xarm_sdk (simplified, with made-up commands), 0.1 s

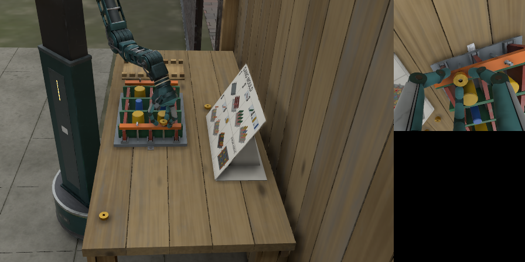R -42 -516 107, -2 1 -100, 5 100 1, 42, tips 0 -29 153, 26 15 152, -25 15 152. Base. Camera -1028 -1502 1054, 63 52 -58, 66 -75 5
arm.set_servo_cartesian([-42.5, -515.9, 106.9, 179.3, -1.1, 177.4])
arm.set_gripper_position(242)
arm.move_thumb(0.0, -29.2, 152.6)
arm.move_index(25.6, 14.8, 152.3)
arm.move_middle(-25.4, 14.7, 152.4)
base.move(0.0, 0.0, 0.0)

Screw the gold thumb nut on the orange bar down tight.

arm.set_servo_cartesian([-42.3, -515.4, 107.3, 179.1, -0.8, 177.7])
arm.set_gripper_position(238)
arm.move_thumb(0.0, -29.1, 152.6)
arm.move_index(25.5, 14.3, 152.2)
arm.move_middle(-24.4, 14.7, 152.4)
base.move(0.2, 0.0, 0.0)
